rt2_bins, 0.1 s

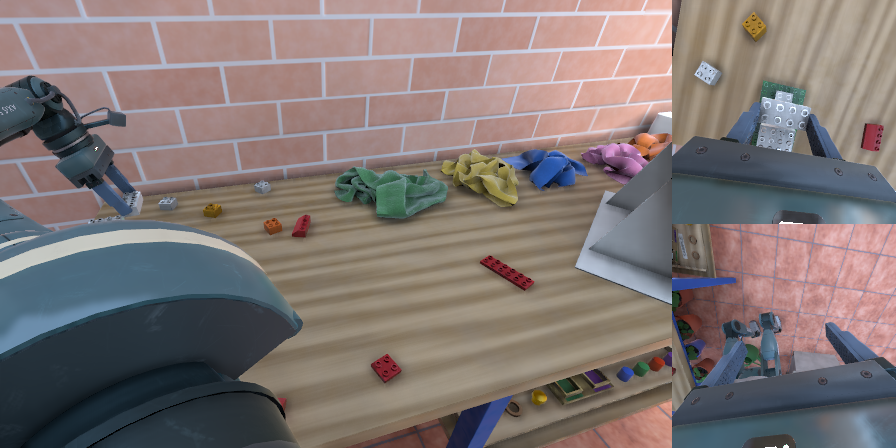R 330 -301 278, 0 0 -100, 0 -100 0, 110. L 79 775 115, 33 -10 -94, -28 -96 0, 62. Base. Head 54 34. Camera 81 71 445, 49 67 -57, 81 -59 0

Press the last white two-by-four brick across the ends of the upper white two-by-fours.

0 128 128 128 128 128 128 0 125 129 125 128 128 128 134 128 128 128 128 128
